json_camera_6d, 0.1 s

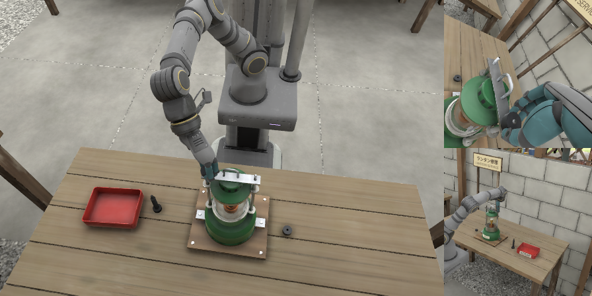R -36 51 686, 1 59 80, 52 69 -51, 20, tips 12 22 104, 19 55 105, 3 55 104. Base. Camera 868, -2 -60 -80
{"arm": {"position": [-0.036, 0.051, 0.686], "rotation": [0.855, -0.421, 0.301, 0.518, 0.686, -0.511], "gripper": 0.020, "thumb": [0.012, 0.022, 0.104], "index": [0.019, 0.055, 0.105], "middle": [0.003, 0.055, 0.104]}, "base": [0.000, 0.000, 0.000]}

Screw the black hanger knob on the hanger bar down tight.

{"arm": {"position": [-0.036, 0.053, 0.686], "rotation": [0.999, 0.014, -0.034, -0.031, 0.800, -0.599], "gripper": 0.005, "thumb": [0.015, 0.041, 0.099], "index": [0.017, 0.043, 0.102], "middle": [0.004, 0.049, 0.103]}, "base": [0.000, 0.000, 0.000]}
